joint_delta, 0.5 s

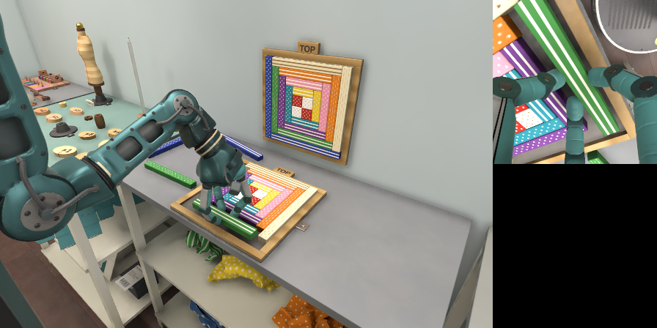R joints -29 -9 115 -35 -85 -123, 354 80 39, 1 -1 -100, -86 51 -1, 26, tips 0 -20 152, 21 12 152, -18 10 151. Torso joints 738. Base. Camera 216 -421 472, 31 80 -52, 93 -38 -3

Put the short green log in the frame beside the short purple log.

R500497476498523516504t500497500i502502500m497501500 B500500500
